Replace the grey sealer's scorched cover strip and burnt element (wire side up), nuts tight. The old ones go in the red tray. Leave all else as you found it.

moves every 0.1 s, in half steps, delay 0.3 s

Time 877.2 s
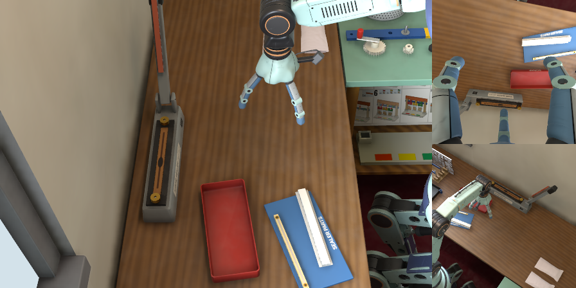C551 R518760497500600500458500409142t500418647i571541647m429541647e603683489

hold
B504499505
B514497519
B527495536
B538494551
B546493561
B548492564
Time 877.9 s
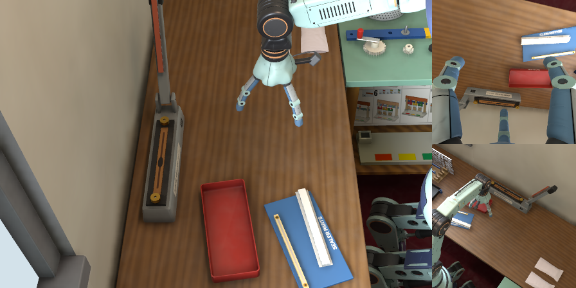C551 R515760494500600500462500408142t500418647i571541647m429541647e601683490

B546493561
B539494553
B530495541
B517497524
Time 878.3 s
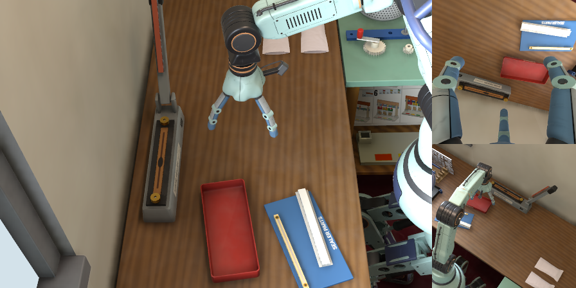C551 R497760484500600500480500402142t500418647i571541647m429541647e584683495

hold
hold
hold
hold
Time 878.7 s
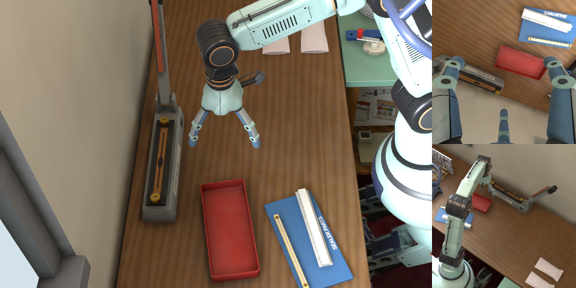C551 R487760477501600500490500400142t500418647i571541647m429541647e571683497

hold
hold
hold
R494504501500508500500t500509500i492495500m508495500
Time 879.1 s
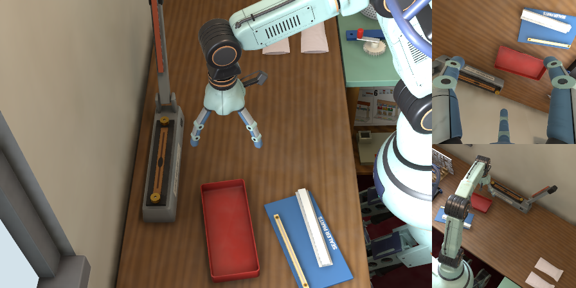C551 R488760477500600500490500401142t500418647i571541647m429541647e572683497

R486510503500514500500t500512500i490494500m510494500
R483512502500516500500t500511500i490495500m510495500
R483510502500518500500t500508499i491495499m509495499
R483510502500520500500t500506500i491495500m509495500
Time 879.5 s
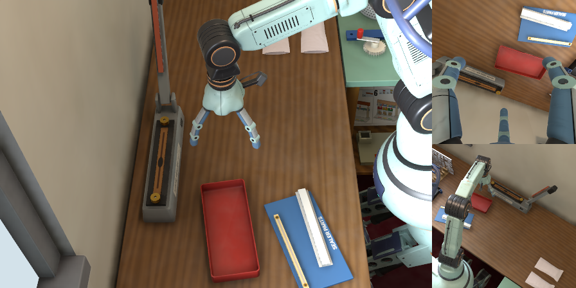C551 R488761477500600500486500401138t500423647i567538647m433538647e571683497

R482512500500518500500t500505500i491494500m509494500
R480512501500520500500t500506500i490494500m510494500
R477514503500524500500t500507500i490494500m510494500
R477516503501526502500t500508500i490495500m510495500
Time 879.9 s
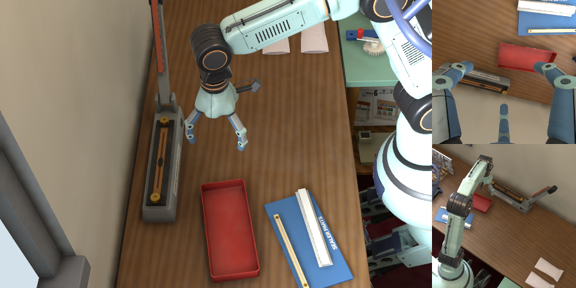C551 R484763477501600500472500404112t500434647i555532647m445532647e567685496

R476516501501526502500t500508500i490494500m510494500
R476516501500526500500t500508500i490494500m510494500
R475516504500526500500t500508500i490494500m510494500
R475516504498526501500t500509500i489494500m511494500
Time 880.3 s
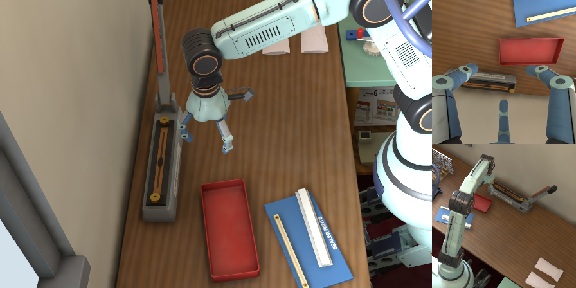C551 R479766478500600500455501411090t500442647i543525647m457525647e563687495

R477516503498526501500t500511500i489494500m511494500
R477516503500526500500t500512500i495497500m505497500
R477516503500526500500t500512500i495497500m505497500
R474516502501526502500t500512500
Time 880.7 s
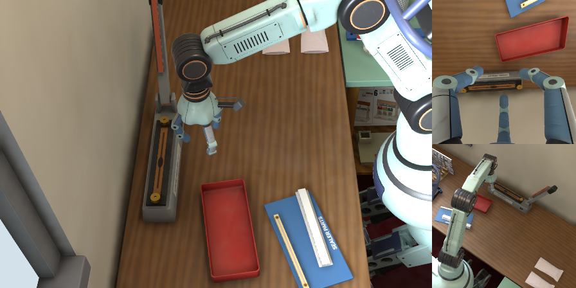C551 R473770478500600500438500422065t500453647i532518647m468518647e557690495

R477516503501526502500t500503499i494496498m506496498
R477516503500526500500t500509497i486492495m514492495
R475516504500526500500t500504499i496498499m504498499
R474516502500526500500t500511497i490494496m510494496
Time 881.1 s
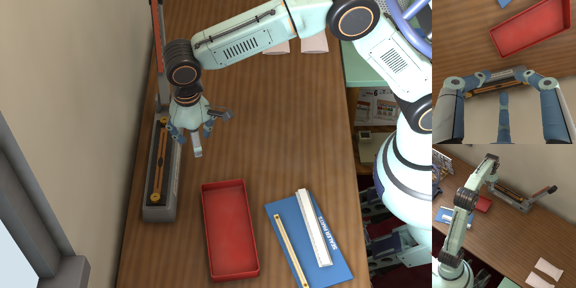C551 R468773479500600500423500436046t500467647i526515647m474515647e552693494

R477516503500526500500t500500502i508504503m492504503
R477514503500526500500m493504502
R476516501501526502500i509505503
R476516501501526502500
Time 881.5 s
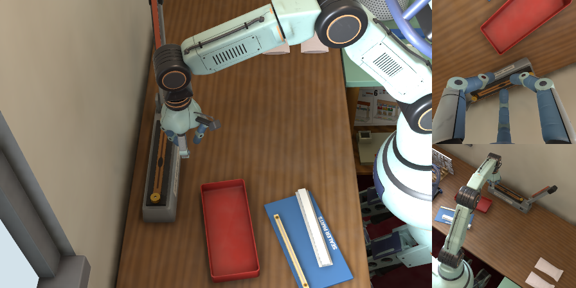C551 R462777479501600500412501453026t500475644i516509644m484509644e547697494

R477516503500526500500t500499500
R477516503498526501500
R477516503498524501500
R479514502500522500500
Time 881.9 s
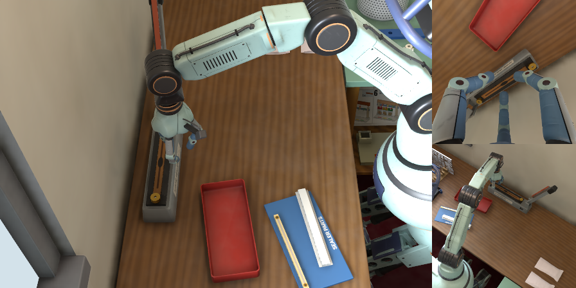C551 R457780480500600500404500471041t500472647i525514647m476514646e542701493

R481512503500520500500
R484510504501518502500
R486508503501516502500
R487510500500514500500
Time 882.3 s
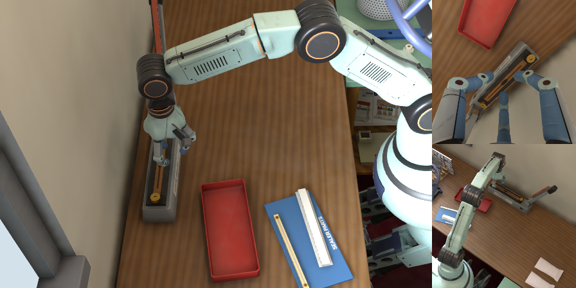C551 R452784480501600500401500489042t500471647i525514647m475514646e537706493

R485510501500514500500
R492506502500510500500
R498502501
hold
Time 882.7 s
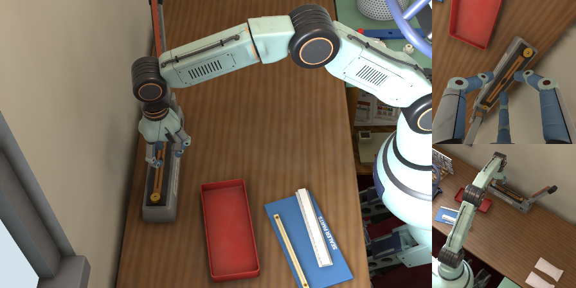C551 R449786481500600500400500501042t500471647i525514647m475514646e534709493

hold
R494508488500530500500t500505500i495498500m504498500
R490514476500562500500
R488518472500570500500
R487518475500572500500t500505498i493496497m506497498
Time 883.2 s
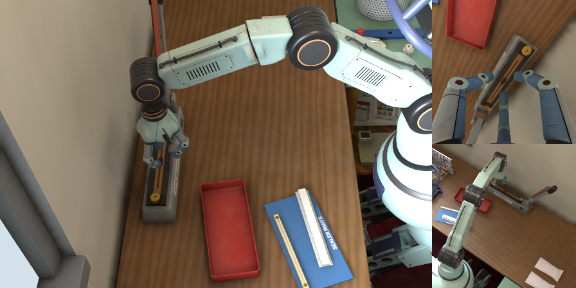C551 R448786481500600500400500505042t500471647i525514647m475514646e533710493

R489518474500574500500t500501500i499499500m501500500
R489516474498574501500
R487516475498574501500
R488516477500572500500m499500501
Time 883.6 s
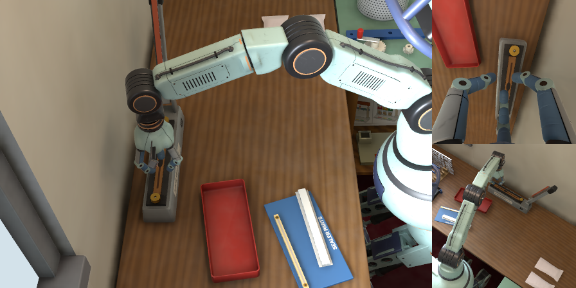C551 R446790476500600500415500552031t500476646i520512646m480512646e530715490

R490516476500572500500
R490516476500574500500
R488514477500572500500
R489514479500568500500
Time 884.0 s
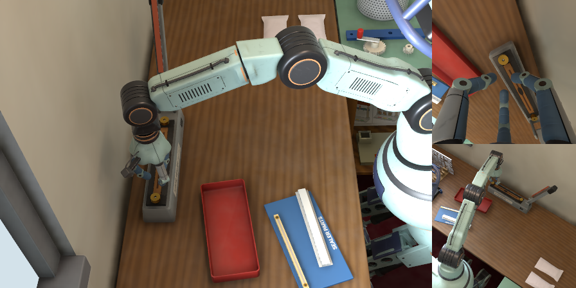C551 R443793470500600500456500590031t500477647i520511647m480512646e527719487

R494510488501542502500
R498504496501514502500
hold
hold
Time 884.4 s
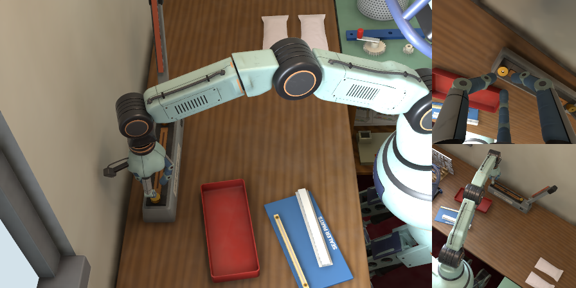C551 R441797465501600500509500600031t500477647i520511647m479512647e525724484

R500518500
R500536500
R498538501
R500532500
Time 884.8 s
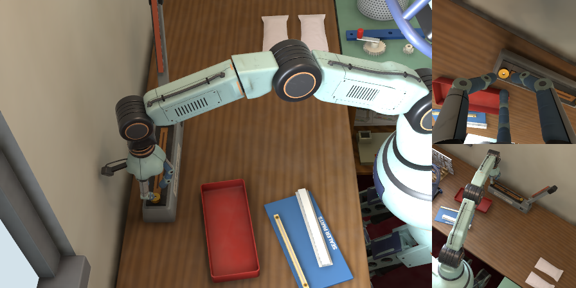C551 R440797465500600500515500599031t500477647i520511647m479512647e525724484

R500524500
R500518500
R500510500
hold
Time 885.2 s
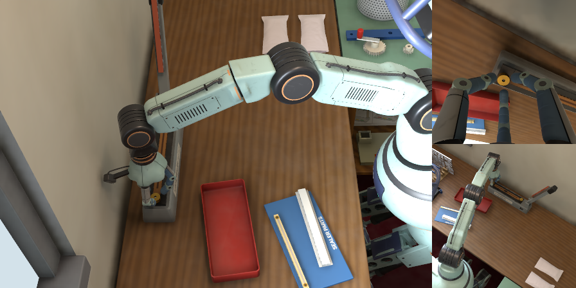C551 R440805465500600500515500599031t500477647i520511647m479512647e524726484

R500500500
hold
Rt500505500i496498500m505497500
R500500500500496500500
R500500500500492500500t500505500i495497500
R500500500500492500500t500505500i495497500m505497500
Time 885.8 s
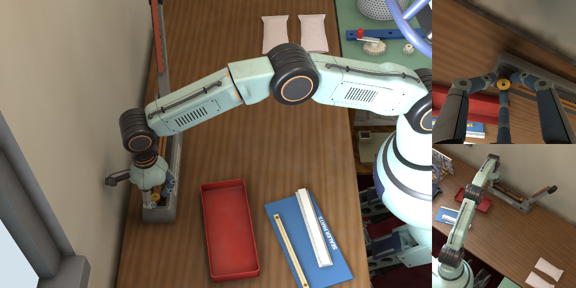C551 R440807465500600500515500599031t500477647i520511647m479512647e524727484

R500500500500492500500t500500499i495497500m501500500
R500500500500492500500t500503498i496498498m505498498
R500500500500486500500t500508496i491494494m511494494
R500500500500466500500t500513494i486492491m516491491
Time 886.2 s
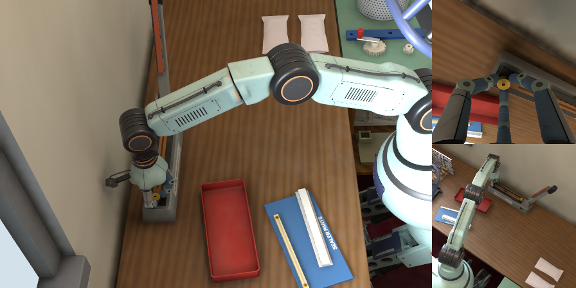C551 R440807465500600500510500599022t500481647i516509647m483509647e524727484

R500500500500444500500t500510496i489493494m512493493
R500500500500434500500
R500498500500436500500i491491494m513495493
R500498500500460500500t500510496i492489494m515498494
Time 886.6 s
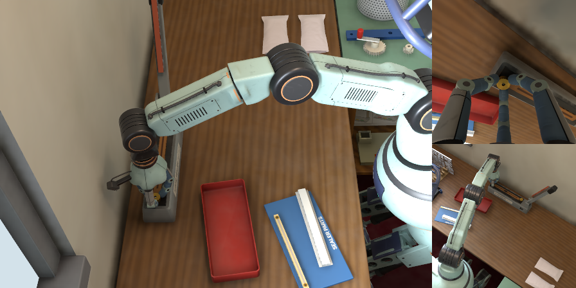C551 R440807465500600500495500600019t500482646i514509646m484508647e524727484

R500498500500486500500t500511495i491487493m517499493
Rt500512494i491485492m519498492
Rt500513494i490484491m520498491
hold
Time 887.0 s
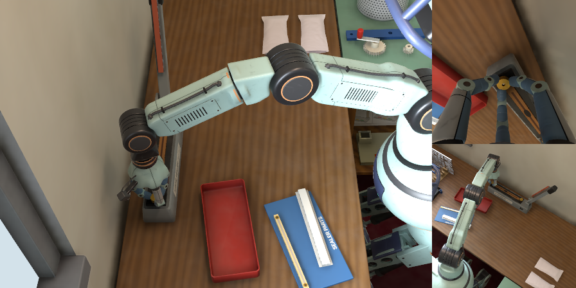C551 R440807465500600500455500589019t500482646i512511646m483505646e524727484

Rm520498491
Ri490484491
hold
hold
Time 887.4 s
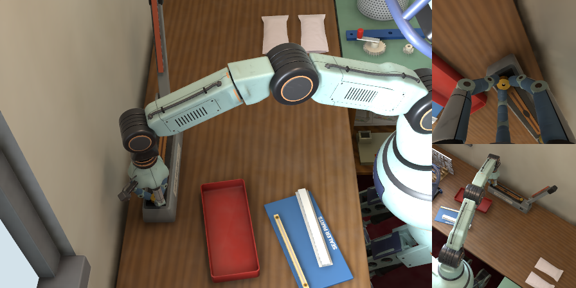C551 R440807465500600500454500589018t500483646i512510646m484506646e524727484

R500498500500456500500t500511495i491485492m518499492
R500498500500414500500i491486493m516499493
R500498500500400500500t500510496i491487493m515499494
R500498500500400500500i490489493m513498494
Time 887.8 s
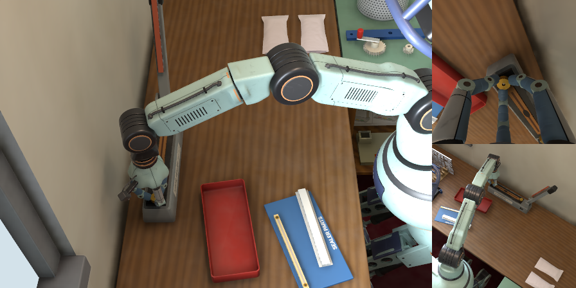C551 R440807465500600500454500589018t500482646i514509646m485507646e524727484

R500498500500400500500t500509496i490490494m511497495
R499498498500400500500i489491494m510496495
R499498498500398500500t500508496i490492494m508496496
R502498499500398500500t500509496i489492493m509495495
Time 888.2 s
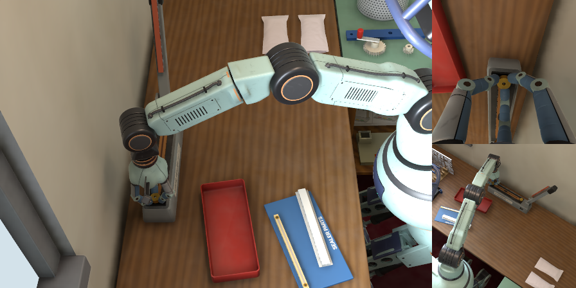C551 R441807465500600500408500539018t500482646i517506646m487510646e524726484

R502498499502400499500m509495496
R502498499503400501500i489492494
R502498499500400500500
R502498499500398500500
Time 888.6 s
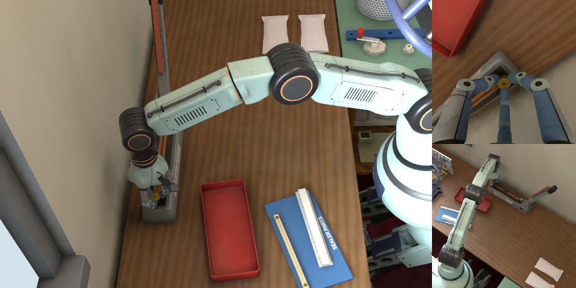C551 R440807465500600499407500464019t500482646i517507646m487510646e523727484

R501500502500400500500
R501498502500400500500
R501498502500400500500m509494495
R501500502500398500500
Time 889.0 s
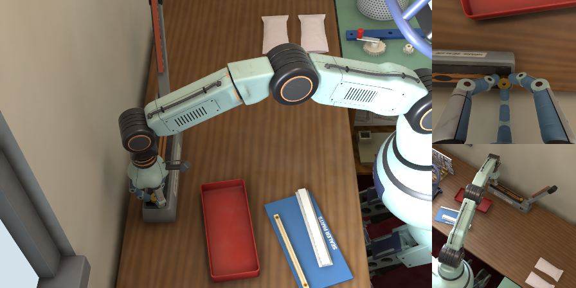C551 R440807465500600500458500409019t500483646i516508646m486509646e523727484

R501500502500400500500
R501498502501400502500
R501498502501400502500
R501500502502400499500i489492494
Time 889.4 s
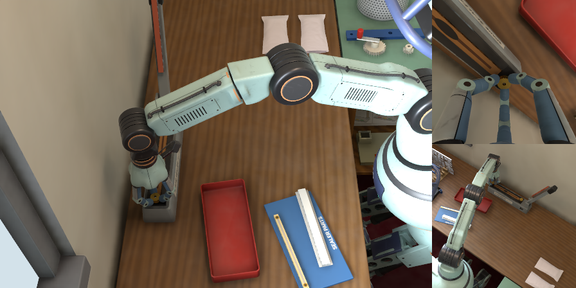C551 R440807465500600499533499405019t500483646i516508646m486509646e523727484

R499500503502402499500
R499500503500406500500
R499498503500442500500
R499500503501480502500
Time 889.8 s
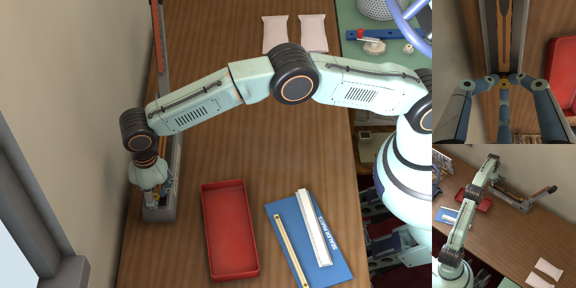C551 R441807465500600500589500454018t500483646i515508646m486509646e523727484

hold
R500498500500500500500
hold
R499500503
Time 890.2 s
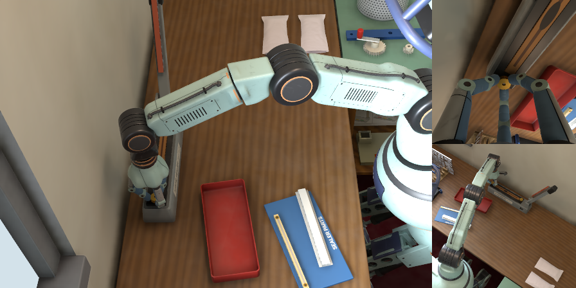C551 R441807465500600500600500497019t500483646i515509646m485509646e524727484

Rt500506497i492493496m508496496
R498498501500504500500t500502499i497498499m503499499
R498498501500510500500t500499500i501501500m499501500
R500498500500514500500t500497500i503501500m497501500
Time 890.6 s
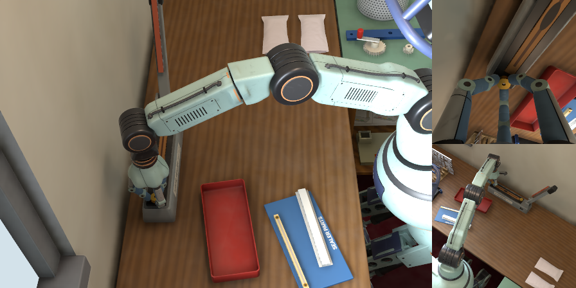C551 R441807465500600500600500498019t500483646i515508646m485509646e523727484

R501500502500522500500t500495500i504502500m496502500
R500500500500554500500
R500500500500586500500t500498500i502501500
R500500500500600500500
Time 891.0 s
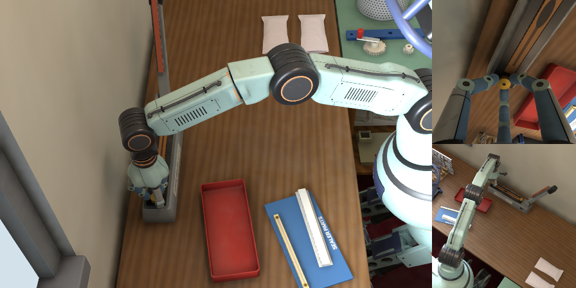C551 R441807465500600500599500489023t500480646i517510647m483510647e523727484

R500500500500602500500m499500500
R500500500500604500500i501501500
R500500500500604500500t500499500
R500500500500604500500
